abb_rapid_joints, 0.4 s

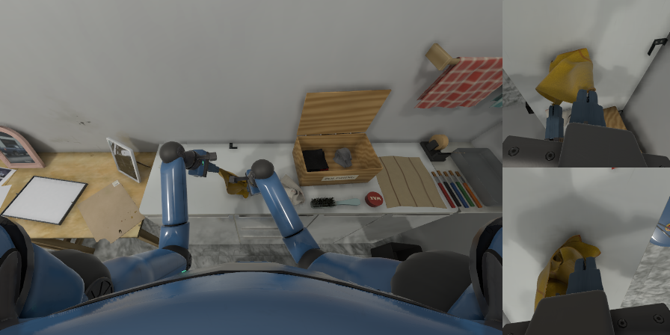R joints -28 6 102 4 -95 102, 464 4 77, 18 18 -97, -94 -26 -22, 2. L joints 5 7 111 28 -102 83, 514 151 154, 27 -43 -86, 93 -12 35, 1. Torso joints 717. Base. Head 0 58. Camera 99 0 832, 53 0 -85, 0 -100 0
T_ROB_R: MoveAbsJ [-27.6,6.2,102.2,4.3,-94.6,102.3], vmax, fine, tool0;
T_ROB_R: g_MoveTo 1.9;
T_ROB_L: MoveAbsJ [4.8,6.8,111.5,27.5,-101.9,83.4], vmax, fine, tool0;
T_ROB_L: g_MoveTo 1.4;
Set_torso [717.3];
Set_base [0.0,0.0,0.0];
Set_head [0.1,57.9];

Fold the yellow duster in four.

T_ROB_R: MoveAbsJ [-24.9,2.0,113.9,8.9,-92.1,104.3], vmax, fine, tool0;
T_ROB_R: g_MoveTo 3.4;
T_ROB_L: MoveAbsJ [10.6,2.8,117.8,31.4,-101.4,81.3], vmax, fine, tool0;
T_ROB_L: g_MoveTo 3.0;
Set_base [0.0,0.1,0.0];
